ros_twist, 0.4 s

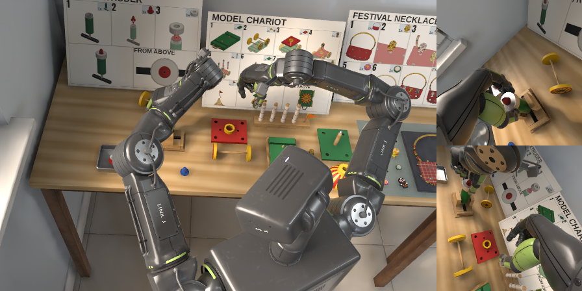R 448 -185 200, 0 1 -100, 97 26 0, 17, tips 15 25 124, 15 69 125, 6 44 74, -9 40 66, -21 39 59. L 548 16 126, -1 -1 -100, -57 -82 1, 32, tips 16 -23 124, 24 -69 125, 6 -71 125, -10 -40 65, -21 -39 58. Base. Camera -202 369 1132, 48 -35 -81, -49 -87 9

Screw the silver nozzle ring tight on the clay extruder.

right_twist: {linear: {x: 0.000, y: 0.001, z: 0.000}, angular: {x: 0.00, y: 0.00, z: 0.00}}
right_gripper: {position: 0.017}
right_thumb: {thumb_x: 0.000, thumb_y: 0.000, thumb_z: 0.000}
right_index: {index_x: 0.000, index_y: 0.000, index_z: 0.000}
right_middle: {middle_x: 0.000, middle_y: 0.000, middle_z: 0.000}
right_ring: {ring_x: 0.000, ring_y: 0.000, ring_z: 0.000}
right_little: {little_x: 0.000, little_y: 0.000, little_z: 0.000}
left_twist: {linear: {x: -0.006, y: -0.001, z: -0.003}, angular: {x: -0.01, y: -0.04, z: -1.70}}
left_gripper: {position: 0.016}
left_thumb: {thumb_x: -0.002, thumb_y: -0.006, thumb_z: -0.001}
left_index: {index_x: -0.002, index_y: 0.004, index_z: 0.001}
left_middle: {middle_x: 0.001, middle_y: 0.001, middle_z: 0.000}
left_ring: {ring_x: 0.000, ring_y: 0.000, ring_z: -0.006}
left_little: {little_x: 0.002, little_y: -0.003, little_z: -0.005}
cmd_vel: {linear: {x: 0.000, y: 0.000}, angular: {z: 0.000}}
